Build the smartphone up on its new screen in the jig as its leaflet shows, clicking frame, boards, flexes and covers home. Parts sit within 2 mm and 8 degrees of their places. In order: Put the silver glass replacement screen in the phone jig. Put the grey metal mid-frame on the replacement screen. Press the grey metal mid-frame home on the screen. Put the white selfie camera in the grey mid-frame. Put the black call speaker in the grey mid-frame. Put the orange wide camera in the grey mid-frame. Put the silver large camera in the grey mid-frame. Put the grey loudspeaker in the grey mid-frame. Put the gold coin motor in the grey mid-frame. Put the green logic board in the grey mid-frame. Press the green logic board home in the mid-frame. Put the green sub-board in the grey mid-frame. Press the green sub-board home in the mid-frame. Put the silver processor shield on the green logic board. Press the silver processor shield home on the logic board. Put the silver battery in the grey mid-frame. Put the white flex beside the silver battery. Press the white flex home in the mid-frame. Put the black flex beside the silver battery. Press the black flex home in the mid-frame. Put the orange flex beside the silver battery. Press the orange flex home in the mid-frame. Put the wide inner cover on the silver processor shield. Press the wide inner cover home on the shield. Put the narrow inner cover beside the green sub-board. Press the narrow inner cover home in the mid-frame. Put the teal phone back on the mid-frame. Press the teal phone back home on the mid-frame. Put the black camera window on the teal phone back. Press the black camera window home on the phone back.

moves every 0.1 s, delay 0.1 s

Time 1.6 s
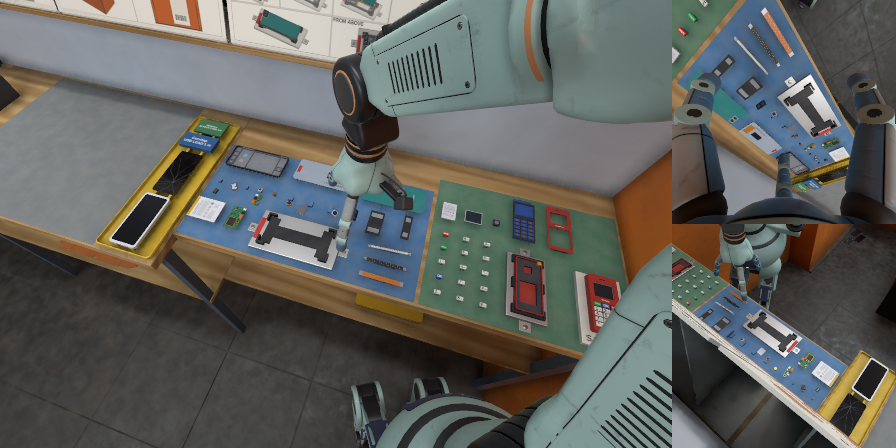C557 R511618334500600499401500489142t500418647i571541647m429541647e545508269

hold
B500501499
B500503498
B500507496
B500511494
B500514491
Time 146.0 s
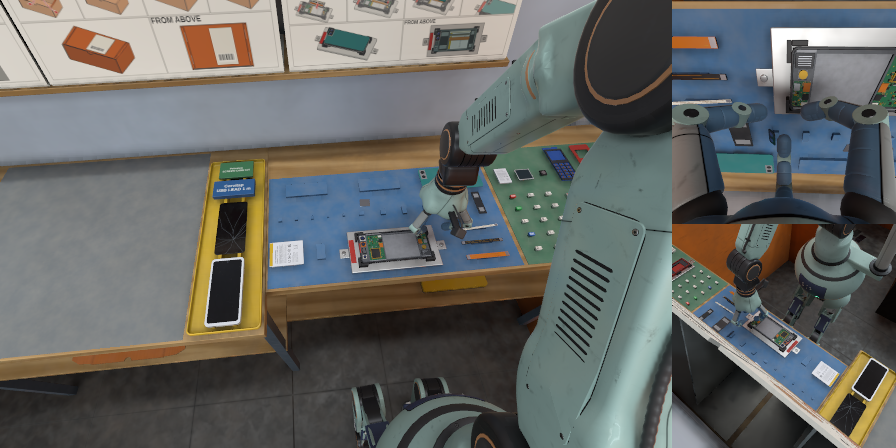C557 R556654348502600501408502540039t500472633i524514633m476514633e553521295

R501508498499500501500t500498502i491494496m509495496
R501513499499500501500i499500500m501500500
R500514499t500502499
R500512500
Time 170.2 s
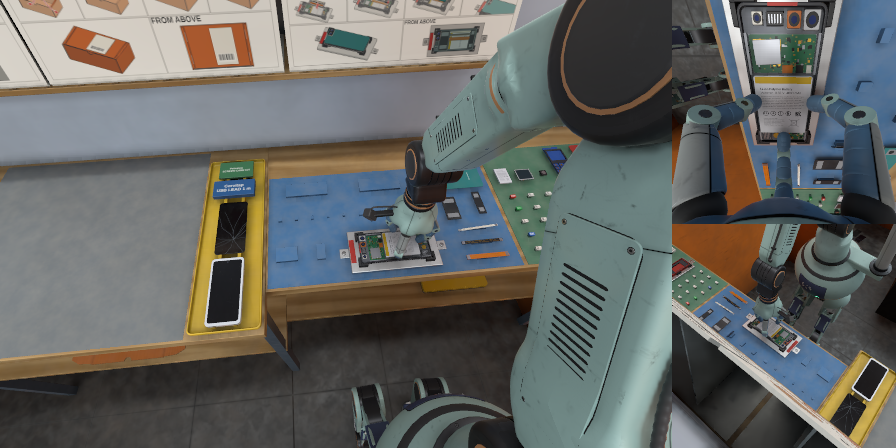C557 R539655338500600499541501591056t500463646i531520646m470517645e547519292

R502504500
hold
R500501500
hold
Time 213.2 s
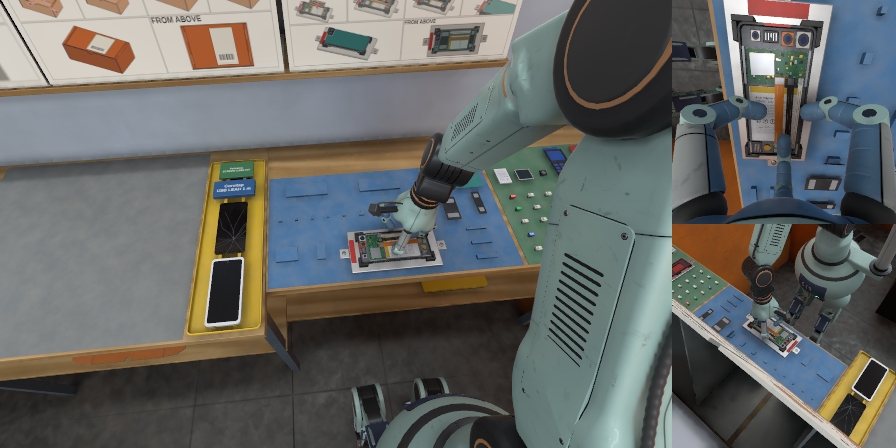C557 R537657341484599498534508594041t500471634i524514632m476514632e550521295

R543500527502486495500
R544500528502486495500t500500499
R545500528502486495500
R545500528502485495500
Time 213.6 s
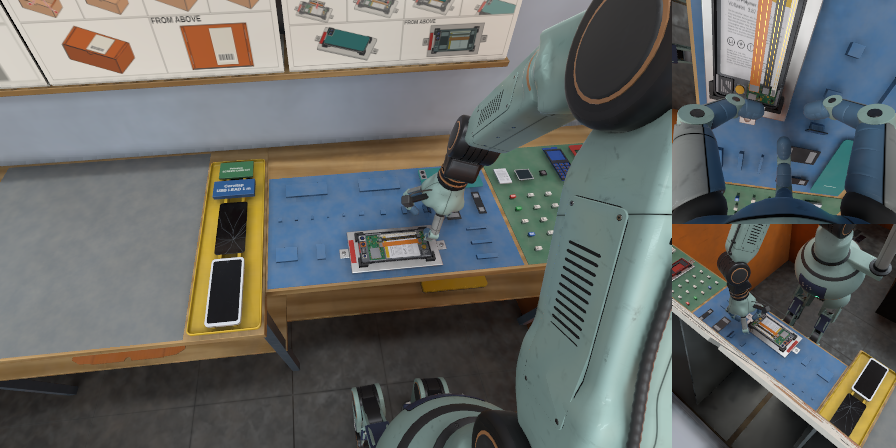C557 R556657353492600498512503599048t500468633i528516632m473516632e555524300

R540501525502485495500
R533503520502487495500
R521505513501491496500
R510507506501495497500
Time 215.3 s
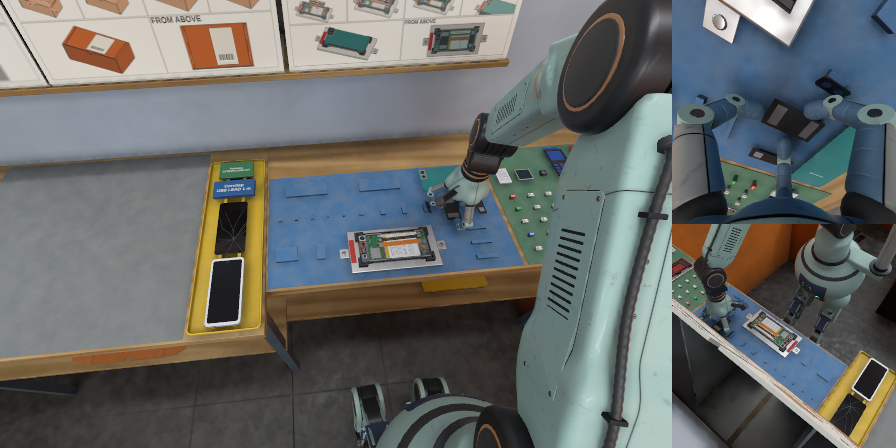C557 R574664363500600499489501599048t500468633i528516632m473516632e563534309

hold
hold
hold
Rt500504500i496498500m504498500
hold
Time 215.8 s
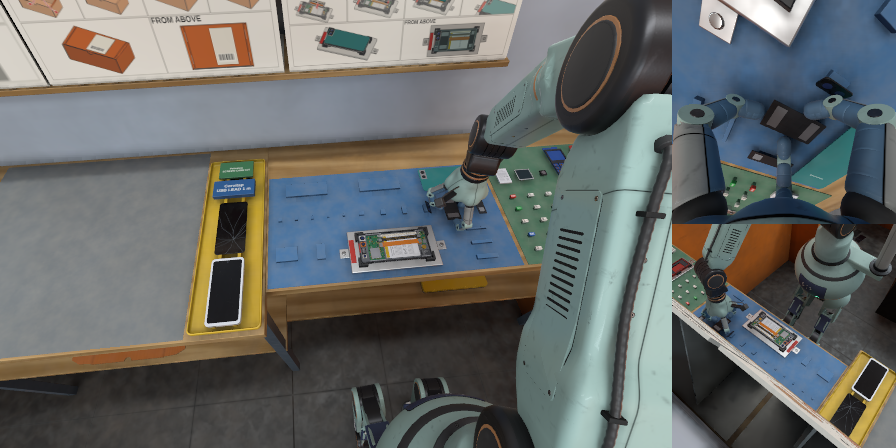C557 R574665363500600499489501599047t500468633i528516632m473516632e563535310

Ri496498500m504498500
Rt500506499i496498500m504498500
Rt500506499i496498500m504498500
Rt500501500i499500500m500499500
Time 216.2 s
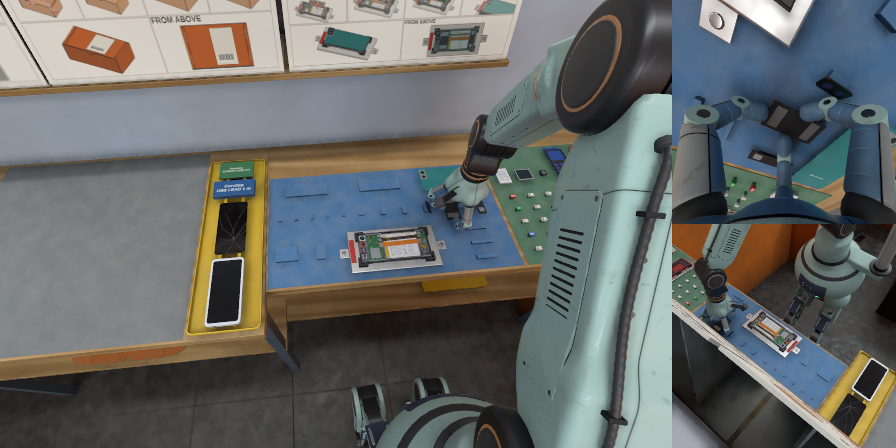C557 R574665363500600499489501599037t500474633i524514632m477513632e563535310

Rt500501499i497498498m503498498
Ri495497497m504498497
Rt500503499m505498498
hold
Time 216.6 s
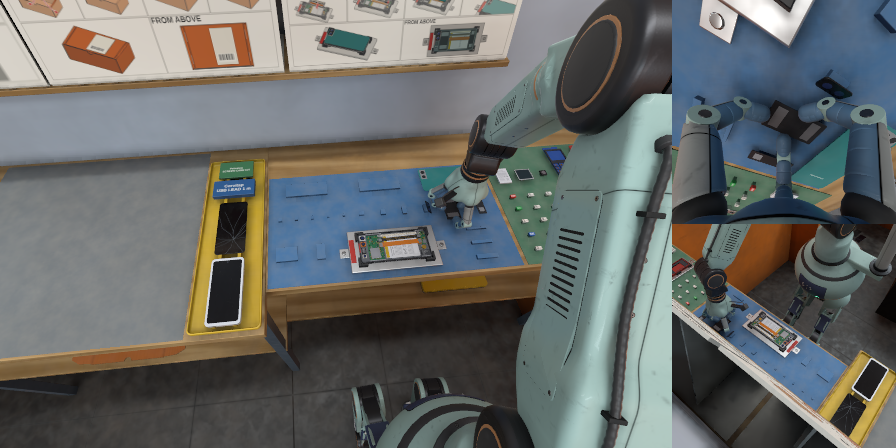C557 R574665363500600499489501599035t500474632i523513632m478512632e563534309

hold
R500496500
R497491498
R488486493m505498498
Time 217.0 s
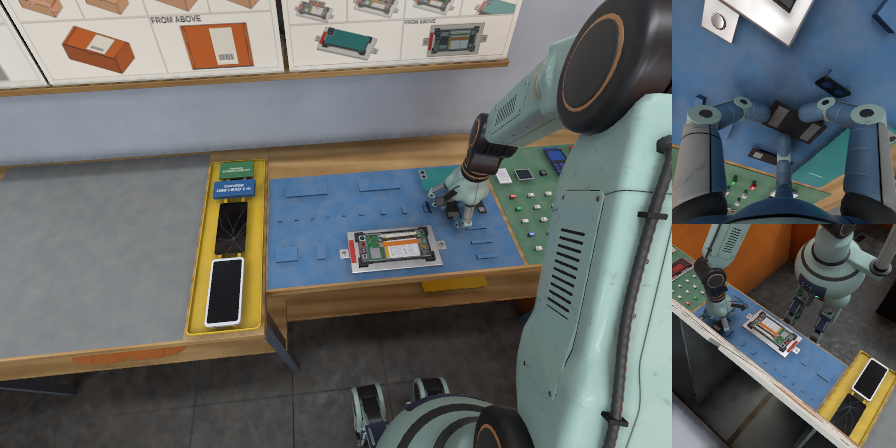C557 R574664363500600499489501599035t500475633i523513632m478513632e563534309

R478483487
R465487479
R456494474
R452498472
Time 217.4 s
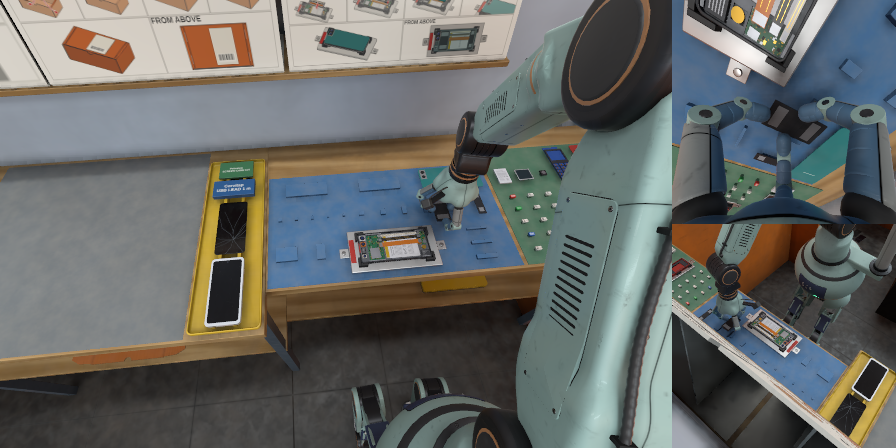C557 R562658356500600500489500599035t500475633i523513632m478512632e558528303

R452499471
R452500471
R452500471
R453501472
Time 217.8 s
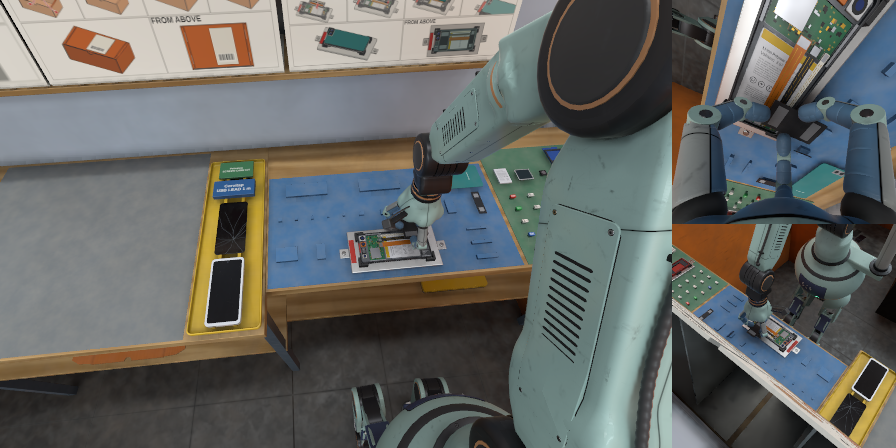C557 R542658344501600500489501599035t500475633i523513632m478512632e548522297

R457502474
R467503481
R479504488
R491503494
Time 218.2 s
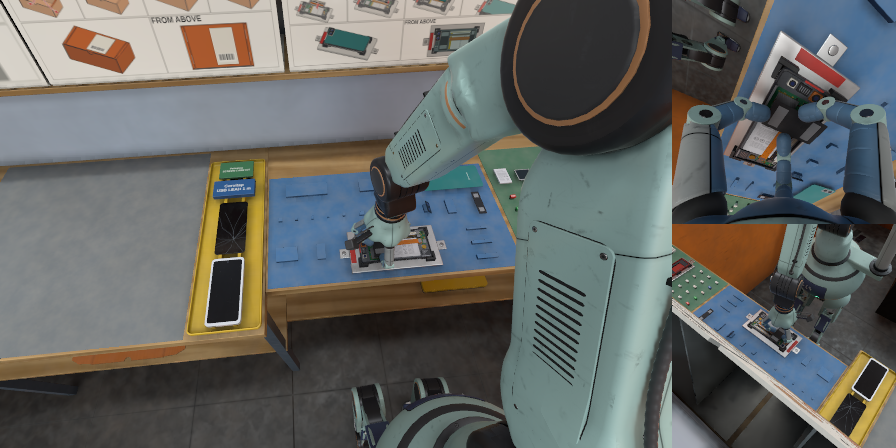C557 R526658335501600500489500599035t500475633i523513632m478512632e540520293

R497501498
R500500500500500501500
hold
hold
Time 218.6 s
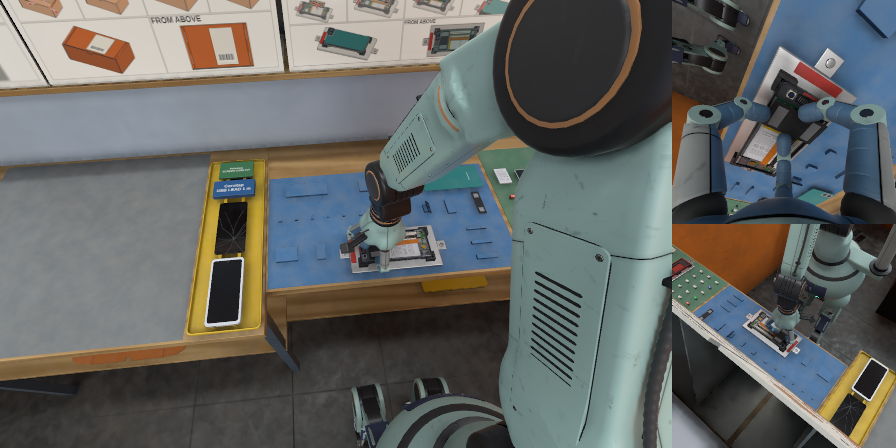C557 R524659333500600499489501599035t500475633i523513632m478512632e539520293

R500501501500501500500
R501503501
R501504500500501500500
hold
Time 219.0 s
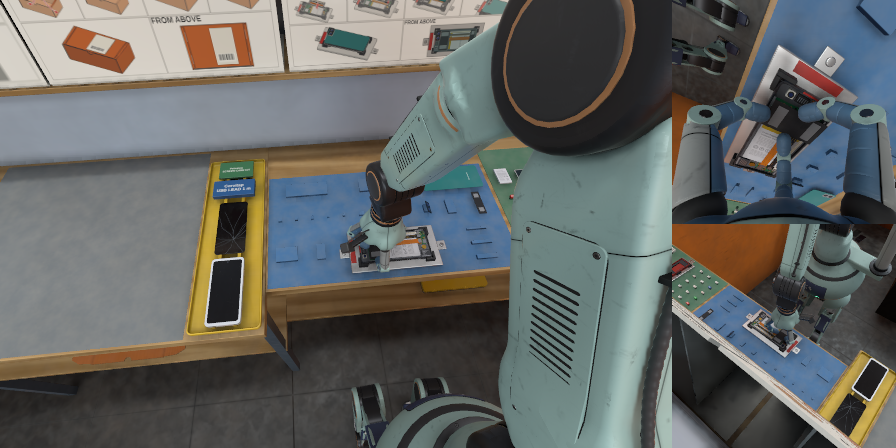C557 R524660333500600500490500599035t500475633i523513632m478512632e539521293

R500501500
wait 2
R500501500t500503498
R500502500t500501499i497499499m502499499
Rt500497500i501501500m498501500
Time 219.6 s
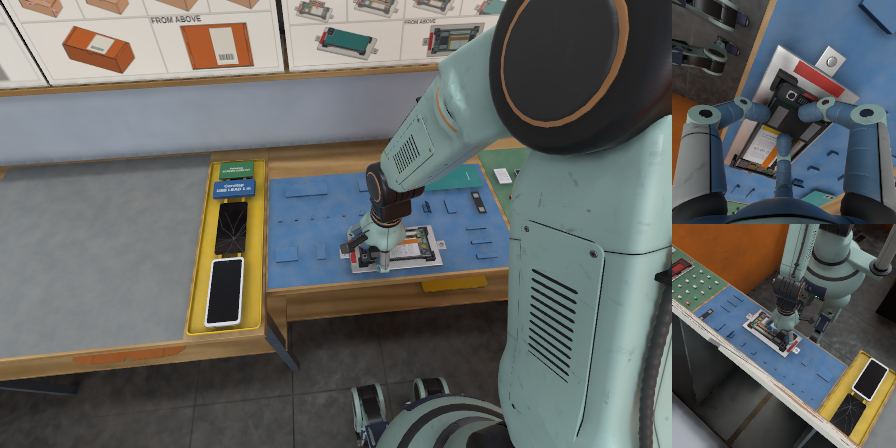C557 R524660333500600499490501600035t500475633i523512632m478513632e539521294

Rt500494501i504503501m495503501
Rt500493501i505503501m494504501
Rt500493501i505504501
R500499500i502502500m498501500
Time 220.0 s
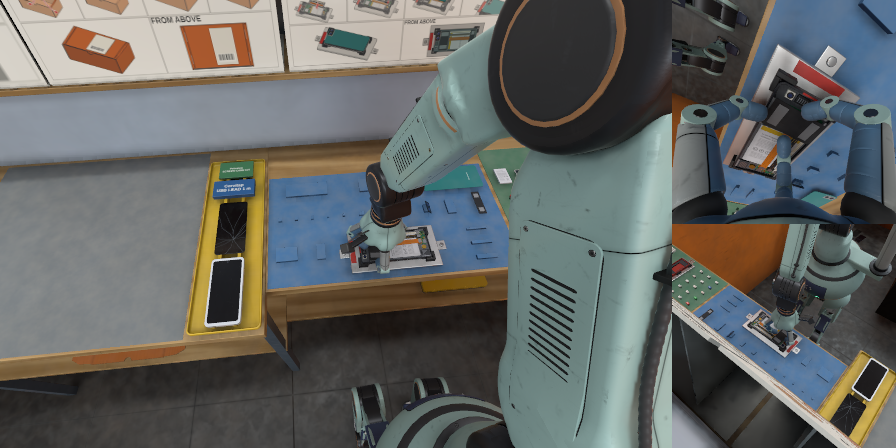C557 R524660333500600499490501600044t500471632i526515632m474515633e539521294

R500497501t500496501
R499494508t500500501
R498493516t500501500i500499500
R498494525t500502500
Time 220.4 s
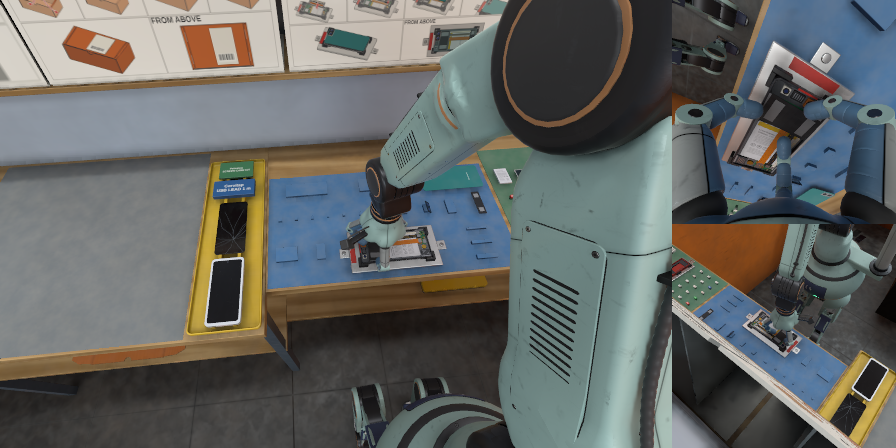C557 R524659336500600500490500600048t500467633i527516632m473516633e539521294

R498497529
R498499519
hold
hold
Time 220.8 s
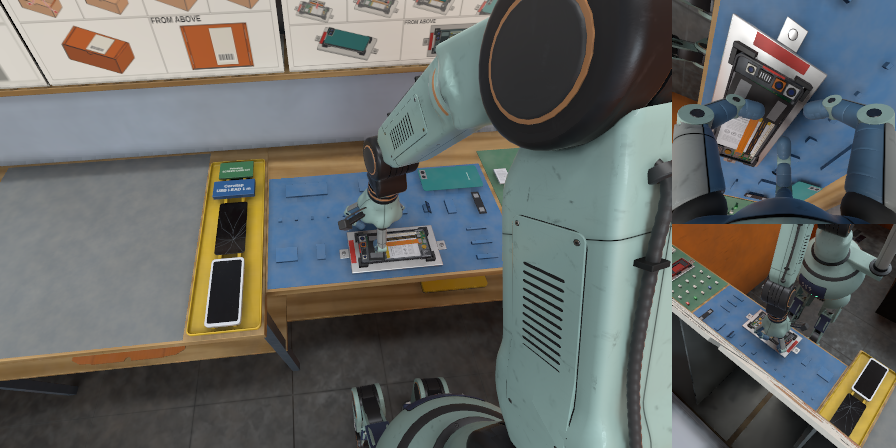C557 R523658344500600499490501600047t500468633i528516632m473516633e539523297

hold
R498501491500503500500t500504500i496498500m504498500
R496502483500506500500
R497503483500505500500i496498500m504498500
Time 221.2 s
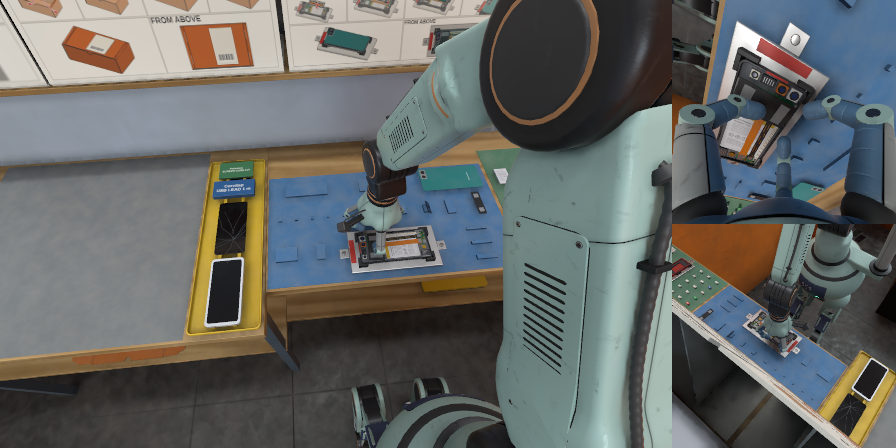C557 R522658342500600499493501600043t500470633i526515632m474515633e539523296

R498504489500503500500t500502500i499500500m501500500
R499506495t500505498i495498498m505497498
R499506499t500501500i499500500m500499500
R500504500500496500500t500504498i494497497m506497497
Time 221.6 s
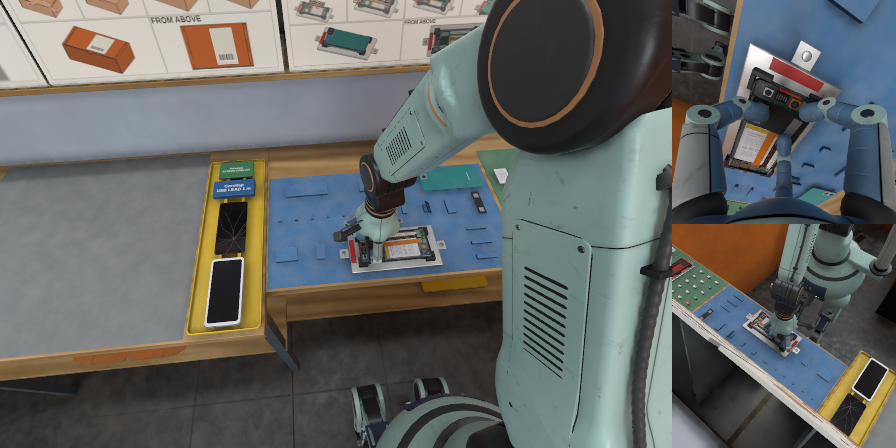C557 R522660338500600499497501600035t500475632i522513632m478513632e538522295

R500502499500493500500t500499501i501500501m499501501
R500502499500494500500
R500502500t500497502m497502502
R500505500t500497502m497502502
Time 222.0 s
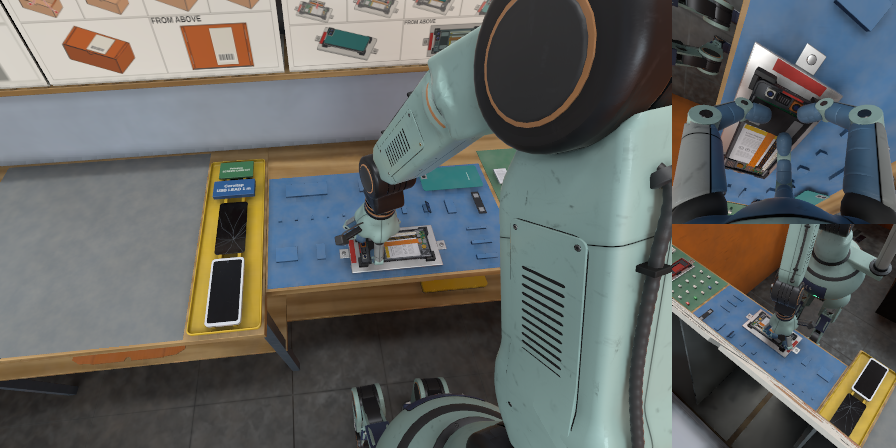C557 R522660338500600500490500599032t500476631i522512632m480512631e538523296

R500508500m496502502
R500509500t500496503m496503503
R500510500m496503504
Rt500496504m495503504
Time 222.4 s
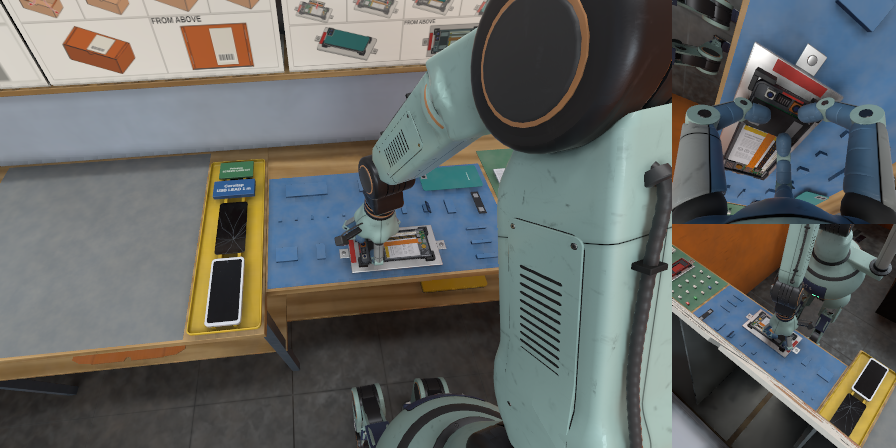C557 R521661338500600500490500599033t500476630i522513631m479511630e538523297

R500508500t500496505i501501502m495504505
R500503500t500495505
R500496500t500495506m494504506
R500492500m494504505
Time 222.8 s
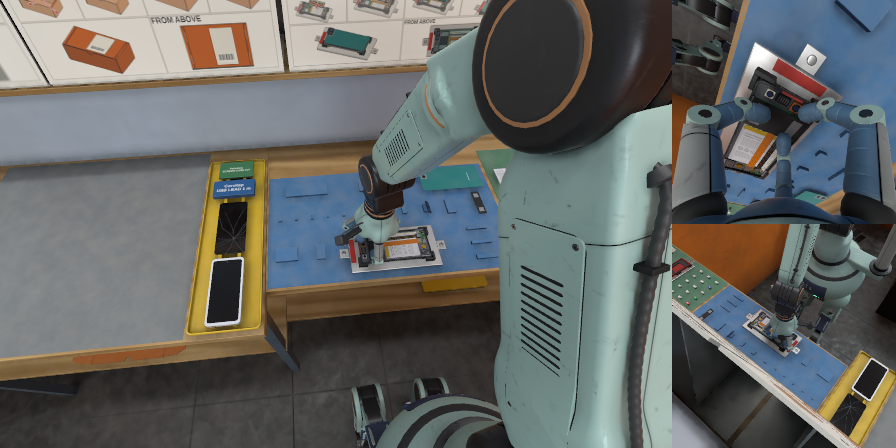C557 R521660338500600499490501599035t500475632i523513633m478512632e538523296

R500490500t500497503m496503503
R500492500t500502498m502499498
Rt500503497m504498497
Rt500503497i500500499
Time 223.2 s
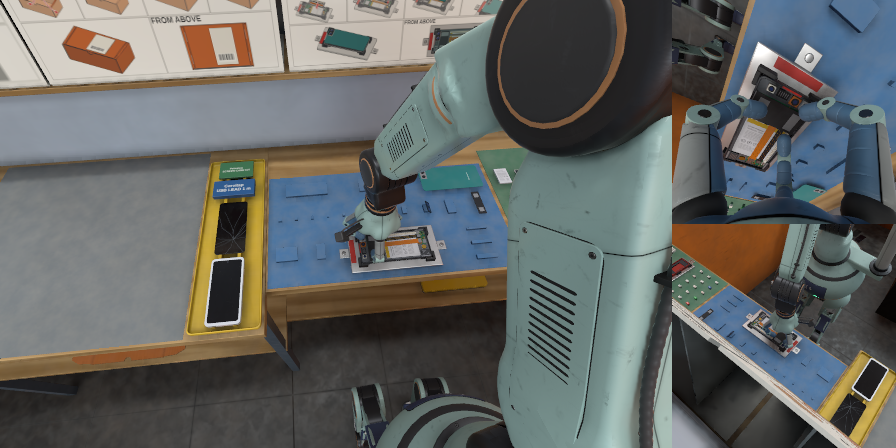C557 R521657338500600500490500599040t500472635i523513633m475515635e539521294

hold
R501500500t500504499i497498499m504497499
R507500503t500505497i492495496m508495495
R515500506t500503500i497498501m503498500
R527500511t500506497i492495496m509495495
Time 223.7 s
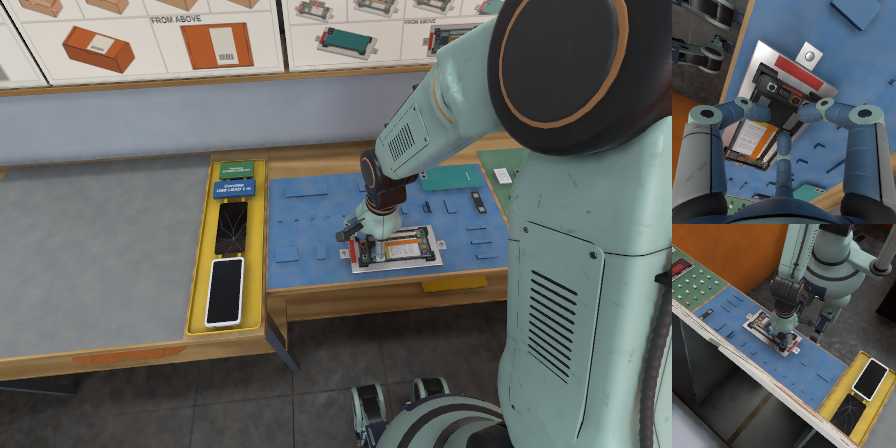C557 R523657338500600500490500599030t500476632i520512632m480511632e539521294

R537500515t500500501i502501502m498501502
R545500517
R547501517
R547500518
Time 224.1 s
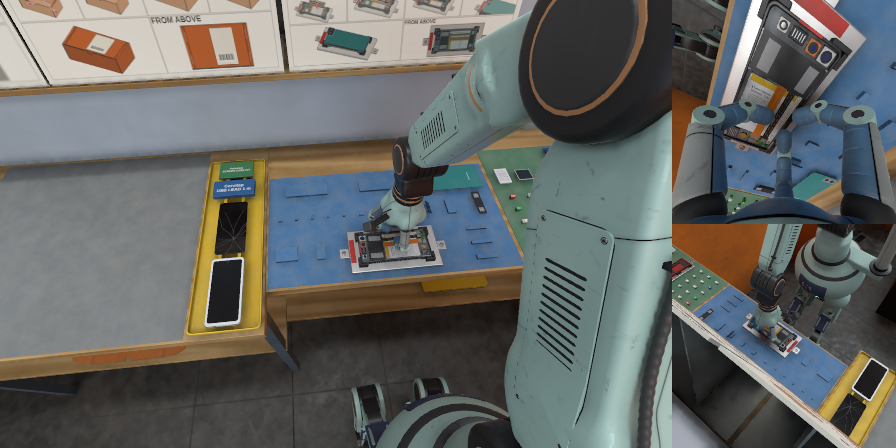C557 R537657344500600499490501599025t500479632i518510632m483510631e546522296

R547500518
R547500519
R547500519500499499500
R547500519
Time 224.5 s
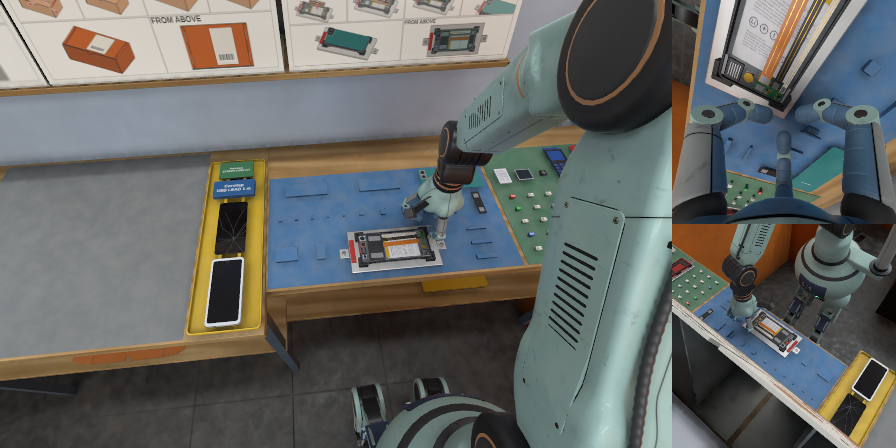C557 R555657351499600499490501599028t500478632i519511633m481511632e555524300

R546500518
R546500518
R546500518
R542501516
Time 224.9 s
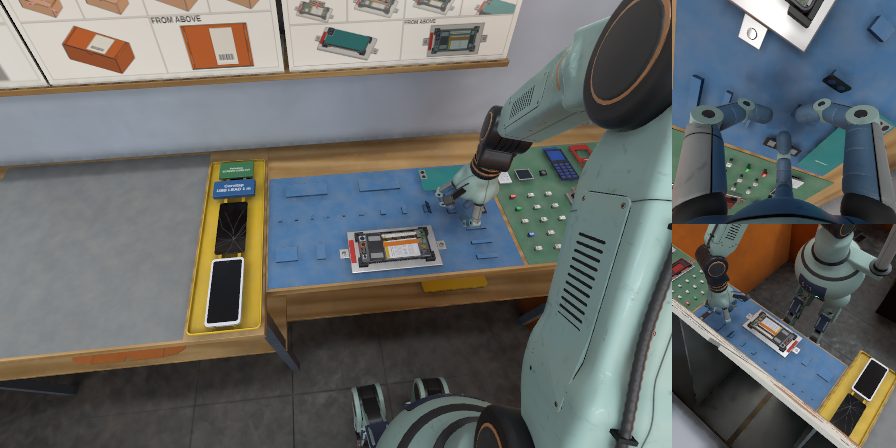C557 R578657360499600499489501599029t500478632i519511633m481511632e564529304

R535502513
R522504508
R510506504
R503504502
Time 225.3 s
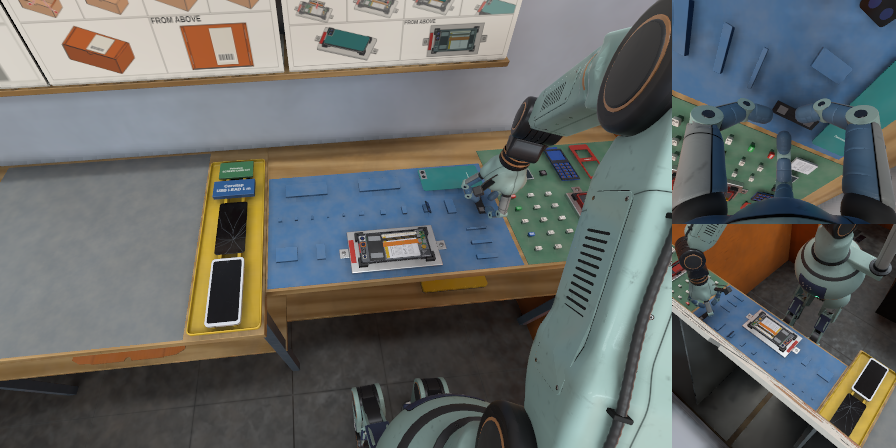C557 R592658366499600499489501599029t500478632i519511633m481511632e571534308

hold
hold
hold
R499504499
R499508499
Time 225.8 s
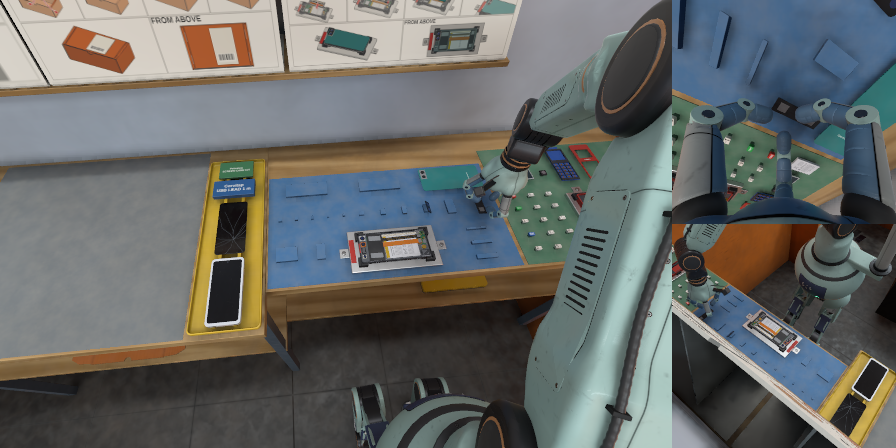C557 R593659366500600499489501599029t500478632i519511633m481511632e571535308

R499510498
R499509498
R500508499
R500506500
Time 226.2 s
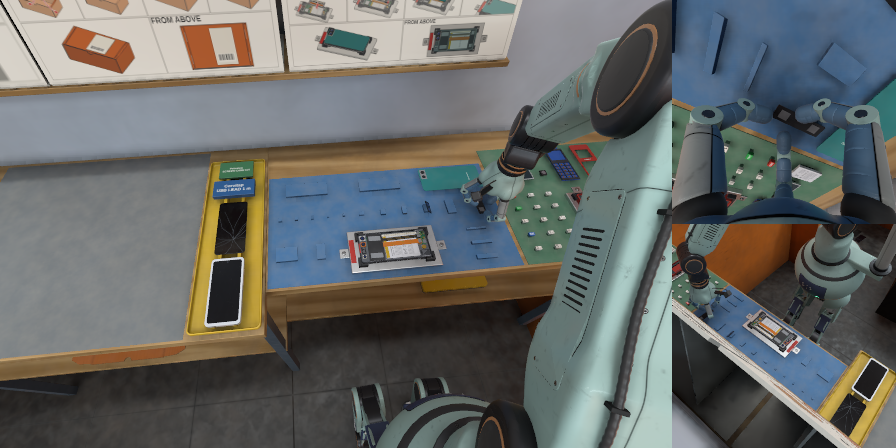C557 R593662366500600499489501599029t500478632i519511633m481511632e572537310

R500504500
R500503500
R500502500
hold
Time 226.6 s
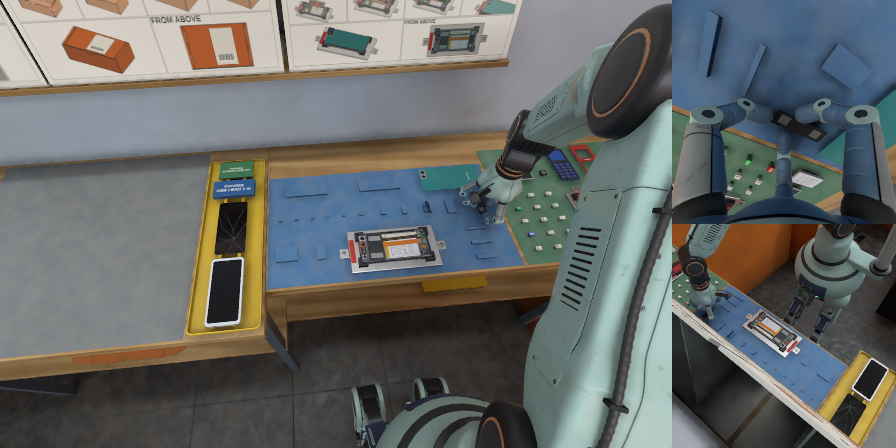C557 R593665366500600499489501599029t500478632i519511633m481511632e572538311

hold
Rt500505500i496498500m504498500
hold
Rt500505500i496498500m504498500
Rt500503500i496498500m504498500
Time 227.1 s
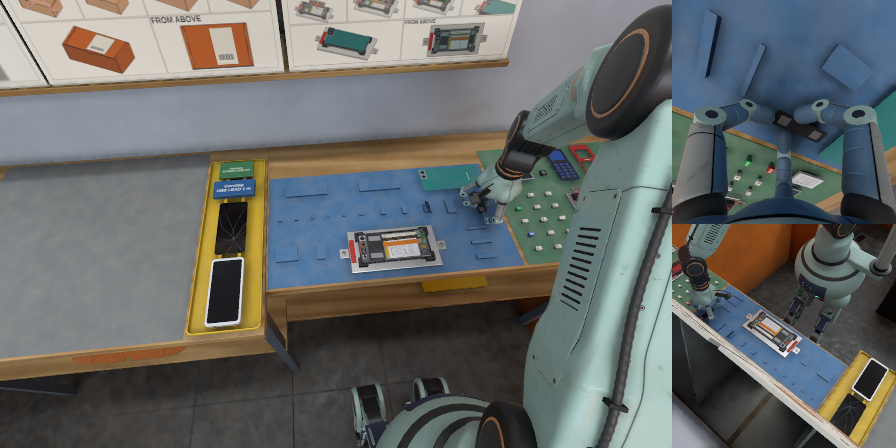C557 R593665366500600499489501599023t500481632i517510633m483510633e572538311

Rt500500499i498499499m502499499
Rt500501498i496497497m504497497
hold
Rt500503499i495498498m504498498
hold
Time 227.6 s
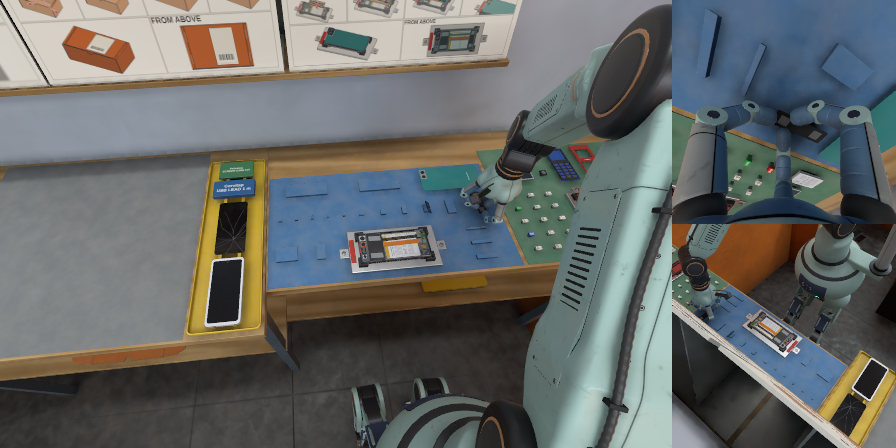C557 R593665366500600499489501599018t500483632i515508632m485508632e572538311

hold
hold
R498496499
R495491496
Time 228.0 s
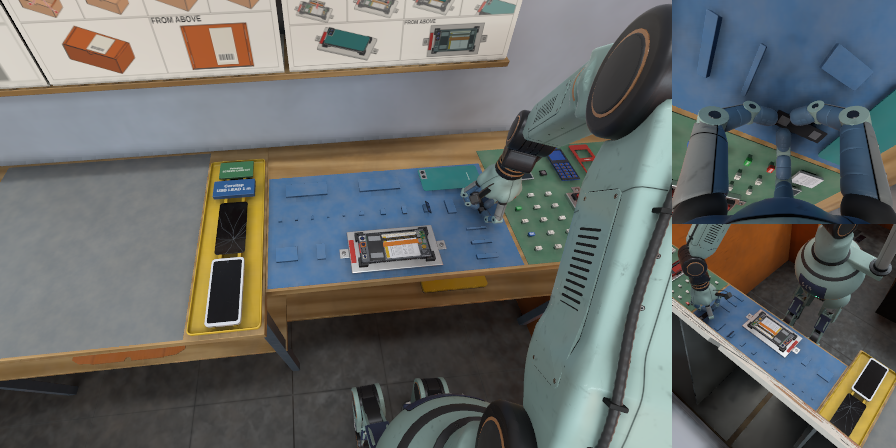C557 R593665365500600499489501599017t500483632i515508632m485508632e572538311

R487486489
R477484483
R469487477
R464493473
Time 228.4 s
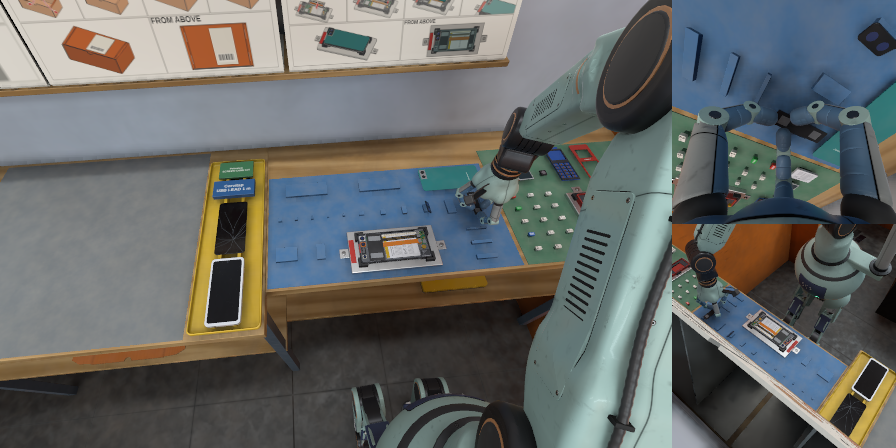C557 R587660361500600500489500599017t500483632i514508632m485508632e568532306

R463498471
R463500471
R462500471
R462500471
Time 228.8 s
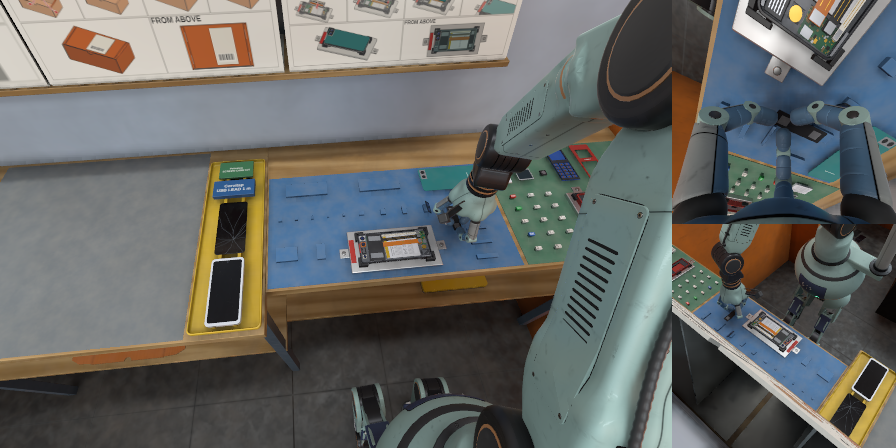C557 R570658347500600500489500599017t500483632i514508632m485508632e560524299

R463501472
R467502474
R475503481
R484503488
